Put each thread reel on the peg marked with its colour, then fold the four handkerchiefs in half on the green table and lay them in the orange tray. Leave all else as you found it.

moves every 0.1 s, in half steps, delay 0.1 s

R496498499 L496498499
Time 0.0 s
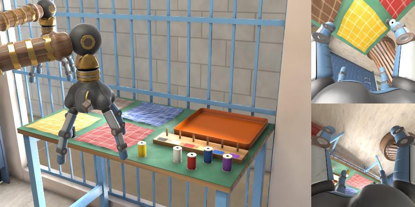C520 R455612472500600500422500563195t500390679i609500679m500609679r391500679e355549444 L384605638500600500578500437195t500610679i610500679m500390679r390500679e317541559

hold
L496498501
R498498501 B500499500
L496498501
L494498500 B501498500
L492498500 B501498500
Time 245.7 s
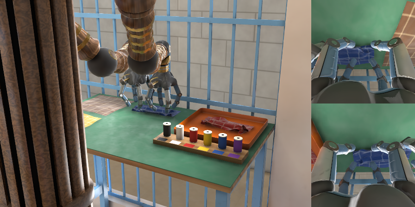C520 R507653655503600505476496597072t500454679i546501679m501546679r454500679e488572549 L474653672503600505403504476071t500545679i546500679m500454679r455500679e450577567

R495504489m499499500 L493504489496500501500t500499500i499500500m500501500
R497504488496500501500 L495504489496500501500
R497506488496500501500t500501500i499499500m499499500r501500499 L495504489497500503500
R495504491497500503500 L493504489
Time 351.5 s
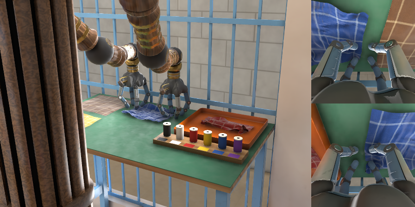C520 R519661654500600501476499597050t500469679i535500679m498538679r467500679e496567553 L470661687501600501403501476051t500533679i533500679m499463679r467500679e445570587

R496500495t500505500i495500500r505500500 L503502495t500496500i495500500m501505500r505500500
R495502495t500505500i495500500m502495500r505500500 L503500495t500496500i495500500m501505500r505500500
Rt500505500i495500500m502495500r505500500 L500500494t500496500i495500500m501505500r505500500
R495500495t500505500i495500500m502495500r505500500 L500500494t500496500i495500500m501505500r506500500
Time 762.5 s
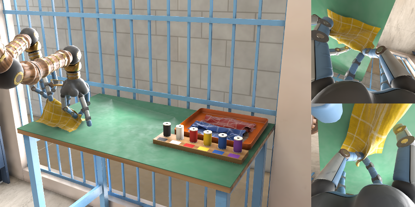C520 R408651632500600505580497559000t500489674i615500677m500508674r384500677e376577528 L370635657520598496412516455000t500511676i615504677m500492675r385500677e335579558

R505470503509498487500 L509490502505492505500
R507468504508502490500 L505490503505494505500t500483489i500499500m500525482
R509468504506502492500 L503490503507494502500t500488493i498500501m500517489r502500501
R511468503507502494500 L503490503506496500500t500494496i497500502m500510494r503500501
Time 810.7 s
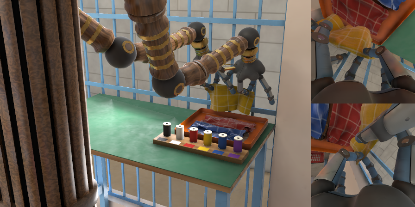C520 R599625622516589543570459559000t500489675i616500677m500508673r384500677e508585528 L564625643532592523427540445000t500512678i616500677m500494674r384500677e468566552

L496496499
hold
hold
hold
R496498501 L498502499
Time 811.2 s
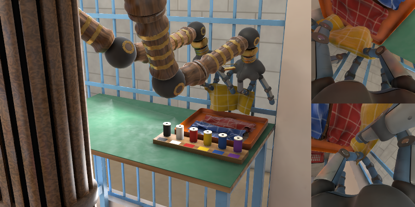C520 R599625622516589543570459559000t500489675i616500677m500508673r384500677e508585528 L564625643532592523427540445000t500512678i616500677m500494674r384500677e468566552

R498502501498500501500 L498504501
R498506501 L498506501498500501500
R498508501 L498506501
R498510501498500501500 L498510501498500501500
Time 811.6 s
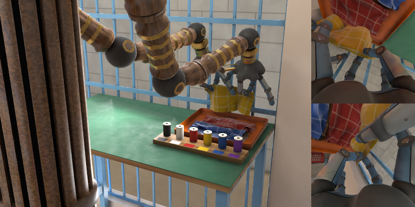C520 R599627623515590542570460559000t500489675i616500677m500508673r384500677e508585529 L565626644532592522426539444000t500512678i616500677m500494674r384500677e468565553

R501512502 L498512501
R501514502 L499514502498500501500
R498514501498500501500 L501514502
R498514501 L498512501498500501500
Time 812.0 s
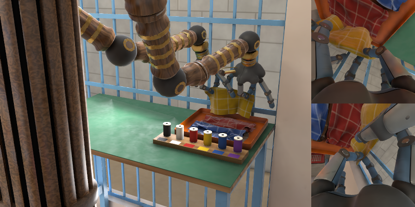C520 R600630623515590540570462560000t500489675i616500677m500508673r384500677e509585529 L565630644531593521426538444000t500512678i616500677m500494674r384500677e468564555

R498514499499500502500 L498514499496500501500
R497516497497500503500 L495516497
R496514495496500501500 L495516495498500501500
R494514493496500501500 L494516493497500503500
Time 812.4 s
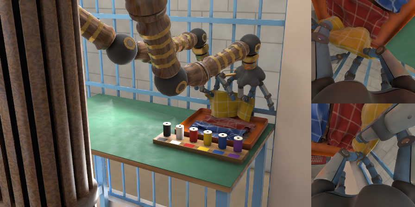C520 R600634623513591539571464561000t500489675i616500677m500508673r384500677e510584530 L565634644530593519426536443000t500512678i616500677m500494674r384500677e468564557

R494516491496500501500 L494514491497500503500
R494516491497500503500 L493516489496500501500
R493514489497500503500 L491516490496500501500
R491514490496500501500 L491514490497500503500
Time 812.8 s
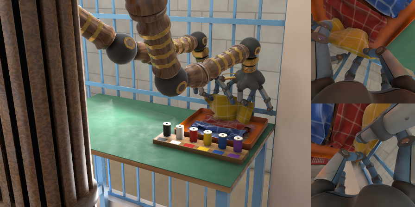C520 R599638621511593536571467562000t500489675i616500677m500508673r384500677e510585529 L564639642528595516425532442000t500512678i616500677m500494674r384500677e468563558

R491514488494500502500 L491514488495500504500
R490514486495500504500 L490512486494500502500
R490512486497500503500 L488512487496500501500
R490512486496500501500 L488514487497500503500
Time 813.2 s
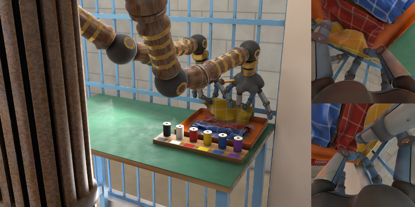C520 R597642618510594532572471563000t500489675i616500677m500508673r384500677e510585528 L562642639526596513425529441000t500512678i616500677m500494674r384500677e468564558

R490512486494500502500 L490512486495500504500
R490512486495500504500 L490512486494500502500
R490512486495500504500 L489514484494500502500
R490512486494500502500 L489514484497500503500e507490504
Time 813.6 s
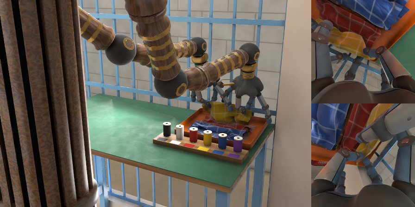C520 R595645615508595529573475564000t500489675i616500677m500508673r384500677e510586527 L561645636525597509424525440000t500512678i616500677m500494674r384500677e467564558

R489512484496500501500 L490512486497500503500e507490504
R489512484497500503500 L491510484495500504500
R490512486495500504500 L489510484
R491510488494500502500 L490508486497500503500
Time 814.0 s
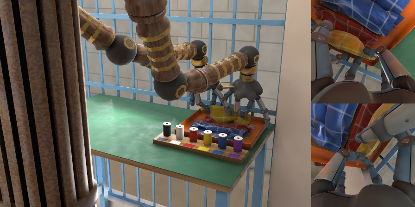C520 R594648612506596526573478565000t500489675i616500677m500508673r384500677e509587526 L559648633522597506424522439000t500512678i616500677m500494674r384500677e468564557

R491510488494500502500 L490510486495500504500
R491508488494500502500 L491506488495500504500
R492506488495500504500 L491508488
R492506488495500504500 L491506488497500503500
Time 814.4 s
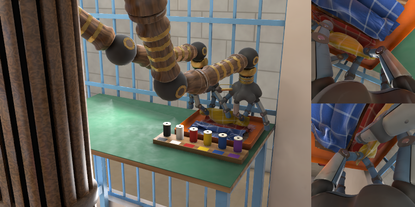C520 R592651609504598521573483566000t500489675i616500677m500508673r384500677e509587526 L558651630520598503423518439000t500512678i616500677m500494674r384500677e467564557

R491504488496500501500 L491506488495500504500
R491506488496500501500 L491506488495500504500
R491506488495500504500 L491506488497500503500
R493504489495500504500 L491504490497500503500
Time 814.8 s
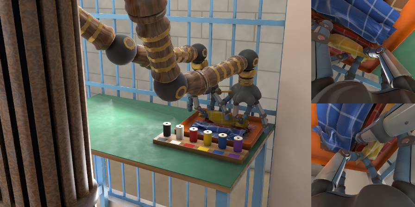C520 R591653606502598518574486566000t500489675i616500677m500508673r384500677e509587525 L556653628517599500423514438000t500512678i616500677m500494674r384500677e468564558

R494502493496500501500 L491504490
R494502493 L494502493498500501500
R495502495498500501500 L494502493
hold
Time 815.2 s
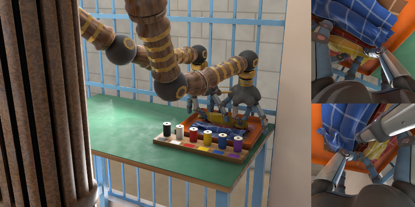C520 R590654605501599516574488566000t500489675i616500677m500508673r384500677e509587525 L555654626516599498423512438000t500512678i616500677m500494674r384500677e467564557

hold
hold
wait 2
R497498497500504500500 L496496499500502500500
R496498495500506500500e499494511 L495496497501504502500
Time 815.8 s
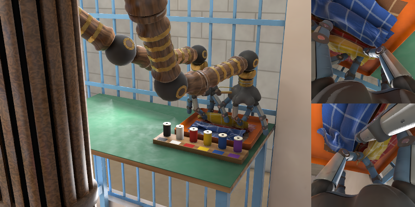C520 R590654605501599516574489566000t500489675i616500677m500508673r384500677e509587525 L555654626516599498422512438000t500512678i616500677m500494674r384500677e467564557

R496498495500508500500 L493498498501504502500
R497496497501510502500 L491498498501506502500
R498496494499512502500 L491498496499508502500
R498496494499512502500 L493498496501508502500t500479485
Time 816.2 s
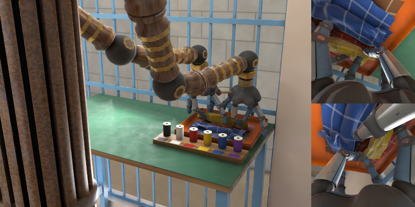C520 R590654604501599516579489561000t500489675i616500677m500508673r384500677e508587526 L554654626514599498420510442000t500512678i616500677m500494674r384500677e467564558

R498498492498510501500t500509494i508500497m500486490r492500496 L491496498501506502500t500486490i508500496m500516488r493500497
R498498492500508500500t500497500i521500489m500503500r483500491 L491496496501504502500t500501497i520500489m500497499r483500491
R500496492500508500500t500488504i522500487m500516505r475500485 L491496498502504501500t500511501i522500487m500483504r478500487
R500494492498506499500t500486505i516500489m500519507r483500489 L489496497502504501500t500513502i520500486m500480506
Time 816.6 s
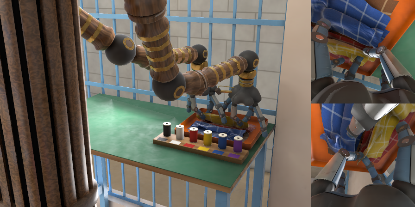C520 R590654602502599515584491554007t500485675i634500667m500511674r368500668e508587525 L553654625512599498417509446005t500515676i633500668m500490674r369500669e467565557

R500494492m500515506r486500489 L489494497501504502500t500511503i513500489r485500489
R498496492498502499500t500497501i505500496m500506502 L488496495t500504501i508500493m500493502
R497496490496502499500i505500495m500501500 L488496495501502502500i504500497
R495494489i505500495 L488496493t500499500
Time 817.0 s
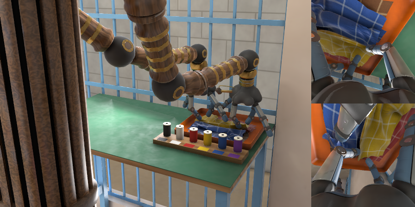C520 R590653601503599513585491552031t500475679i641500662m500525679r355500659e508588525 L551653625511599498415509447031t500525679i645500658m500475679r355500659e466566556

R494492487498500501500 L487492491501500502500
R494492487498500499500i503500497 L489490489502498501500
R492490486 L488490487502498501500
R489488484499498498500i503500497 L488490485502498501500
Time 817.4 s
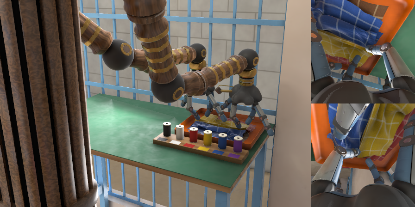C520 R590652598503599511585491552030t500475679i640500663m500525679r354500658e506589523 L549652623510599500415508447030t500524679i646500657m500475679r354500658e465569552

R490488486i506500494 L488488487504498501500
R491488488499498498500 L488488487504498501500
R492484488 L489486489504498501500
R493480489501498498500 L492480492506498498500
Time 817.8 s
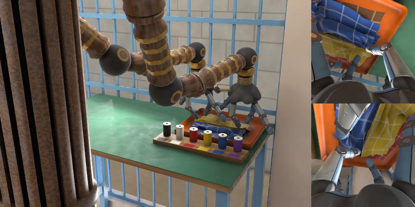C520 R588650595504599511584490554030t500475679i640500663m500525679r354500658e505591520 L547650620509600503416509446030t500524679i646500658m500475679r354500658e462572547

R495474495505498496500 L496474495508500498500
R495470497505500496500 L495470495508500498500
R497468497505500495500 L495468495508498498500
R497468497505498495500 L498470499508498498500
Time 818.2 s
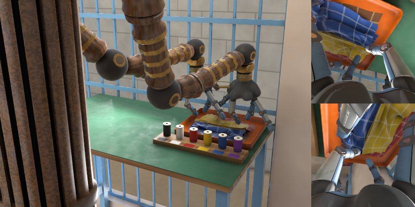C520 R588644594507599514583486554030t500475679i640500663m500525679r354500658e503592518 L546644619511599508417514446030t500524679i646500658m500475679r354500658e460575543

R497470497505498495500 L498470499507498496500e500502485
R498470499507500496500 L495470497509498495500
R496474499505500496500 L495476497508498498500
R495482497 L498482499504500499500
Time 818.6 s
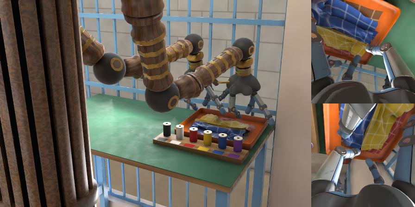C520 R588638594511598519582481554030t500475679i640500663m500525679r354500658e502594515 L546638619513598515418519446030t500524679i646500658m500475679r354500658e458577539

R498490499501500498500 L498490499502500499500
hold
hold
hold
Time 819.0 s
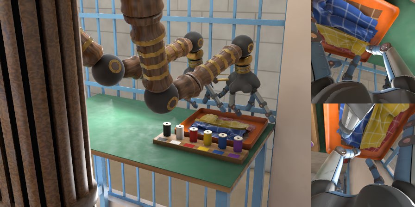C520 R588636594512597519582479554030t500475679i640500663m500525679r354500658e502594515 L546636619513598516418520446030t500524679i646500658m500475679r354500658e458577539

R496500493500498500500 L491498498
R494500485 L482502496
R491502475501496498500 L474506495501500502500
R490502470503494497500 L467508494
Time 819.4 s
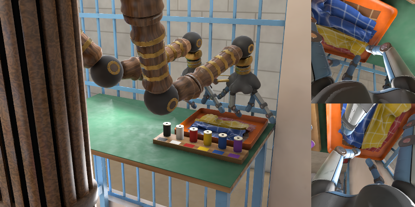C520 R587637591512597520581478555030t500475679i640500663m500525679r354500658e501595512 L543637618513598516418520446030t500524679i646500658m500475679r354500658e456579538

R489504468503492497500 L467508494502500501500
R489504468501492496500 L465508495
R491504467501494496500 L467508492501500502500
R492504469501494498500 L467510492
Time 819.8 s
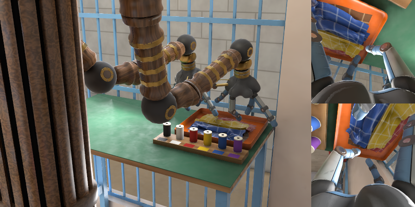C520 R585638584514596522577475559030t500475679i640500663m500525679r354500658e499599503 L536639617512598518418520446030t500524679i646500658m500475679r354500658e450584536

R491502475502496499500 L474508495501498502500
R493500483502496499500 L479504498
R495500491
hold
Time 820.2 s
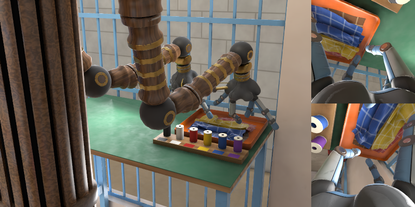C520 R584638580514596524575474561030t500475679i640500663m500525679r354500658e499600498 L532640616511598518418519446030t500524679i646500658m500475679r354500658e447586535

hold
R498498499
Li499500501r501500500
Lt500494500i488499510m500500502r512500510
Lt500473496i450498529m500499505r550499529
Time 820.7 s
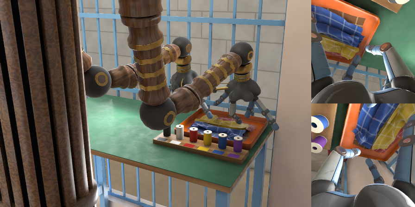C520 R585639580514596524575474561030t500475679i640500663m500525679r354500658e499600498 L532640616511598518418519446030t500524679i645500658m500475679r356500659e447586535

Lt500459489i416496532m500494509r584497532
Lt500458483i407496521m499493508r593497521
Lt500472484i436497506m499500503r563498506
Lt500486489m500504500r532499499
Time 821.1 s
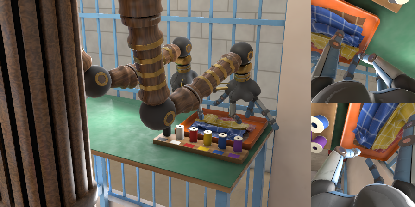C520 R585639580514596524575474561030t500475679i640500663m500525679r354500658e499600498 L532640616511598518418519446000t500480667i558496692m499467689r442497692e447586535

Lt500494495i484499498m500500501r514500498
Lt500500499i488501495m500507496r512500495
Lt500505504i488503482m500508483r513502482
Lt500518512i493504460m501508459r508503460
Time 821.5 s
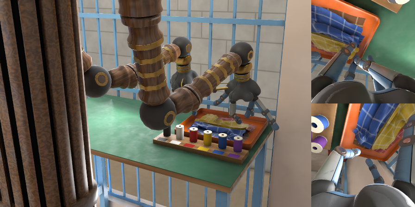C520 R584639580514596524575474561030t500475679i640500663m500525679r354500658e499600498 L532640616511598518418519446000t500475663i530495688m499470688r469497688e447586535

Lt500524515i507504451m501496450r494503451
Li512502463m501499456r488502463
Lt500515509m500500473
Lt500505503i505500494m500495493r495500494
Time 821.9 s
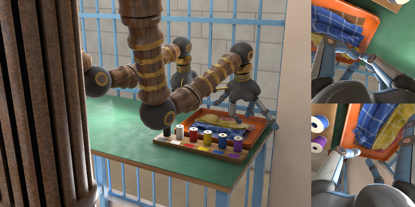C520 R584639580514596524575474561030t500475679i640500663m500525679r354500658e499600498 L532640616511598518418519446008t500497677i531500636m500469636r469500636e447586535

Lm500497498
Ri504500496
Rt500507500i492501507m500501502r514500511 Lm500500499
Rt500527496i456502524m499501505r550502529
